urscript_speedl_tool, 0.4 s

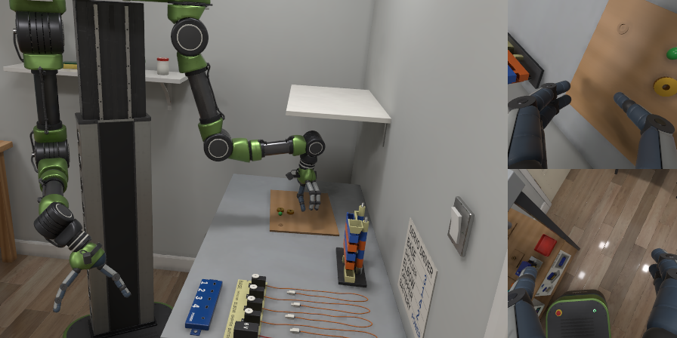R -380 746 1024, 21 87 -45, -90 0 -43, 126, tips 0 -88 137, 12 87 139, -12 87 139. L 238 683 1566, 10 89 -45, -35 46 82, 62, tips 0 40 146, 12 -40 146, -12 -39 147. Base. Camera 1556, 2 33 94, 100 -5 0

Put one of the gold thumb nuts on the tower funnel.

speedl(in_tool([0.000, 0.001, 0.000, 0.00, 0.00, 0.00]), a=5) # right
rq_move(0) # right
set_thumb([0.000, 0.000, 0.000]) # right
set_index([0.000, 0.000, 0.000]) # right
set_middle([0.000, 0.000, 0.000]) # right
speedl(in_tool([0.071, 0.146, -0.083, -0.80, 0.01, 0.66]), a=5) # left
rq_move(129) # left
set_thumb([0.000, 0.000, 0.000]) # left
set_index([0.000, 0.000, 0.000]) # left
set_middle([0.000, 0.000, 0.000]) # left
set_base([0.000, 0.000, 0.000])
